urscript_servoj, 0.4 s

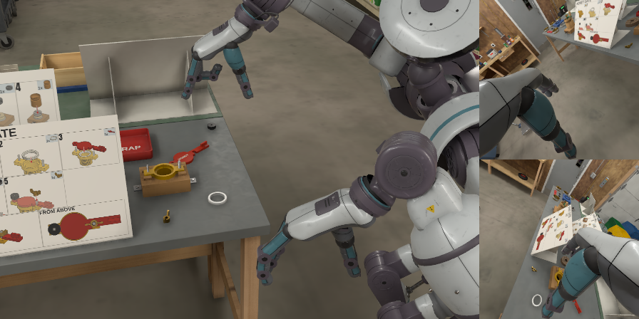R joints 150 30 -81 114 81 -97 83, 645 33 357, 0 0 -100, 100 0 0, 83, tips 21 -14 152, 22 125 154, 8 54 93. L joints 24 72 55 131 84 -102 26, 480 496 265, 0 0 -100, -100 0 0, 119, tips 21 14 152, 30 -130 154, 6 -130 154. Torso joints 292. Base. Camera 606 1170 925, -1 -83 -55, -100 1 0
servoj([2.6222, 0.5215, -1.4068, 1.9906, 1.4222, -1.6970, 1.4446]) # right
rq_move(77) # right
set_thumb([0.021, -0.014, 0.152]) # right
set_index([0.022, 0.125, 0.154]) # right
set_middle([0.008, 0.054, 0.093]) # right
servoj([0.4136, 1.2521, 0.9676, 2.2880, 1.4707, -1.7725, 0.4543]) # left
rq_move(0) # left
set_thumb([0.021, 0.014, 0.152]) # left
set_index([0.030, -0.130, 0.154]) # left
set_middle([0.006, -0.130, 0.154]) # left
set_torso([0.292])
set_base([0.000, 0.000, 0.0000])

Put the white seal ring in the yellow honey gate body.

servoj([2.6104, 0.5223, -1.4245, 2.0166, 1.4045, -1.7172, 1.5161]) # right
rq_move(84) # right
set_thumb([0.021, -0.010, 0.153]) # right
set_index([0.021, 0.121, 0.155]) # right
servoj([0.4132, 1.2536, 0.9661, 2.2876, 1.4703, -1.7715, 0.4550]) # left
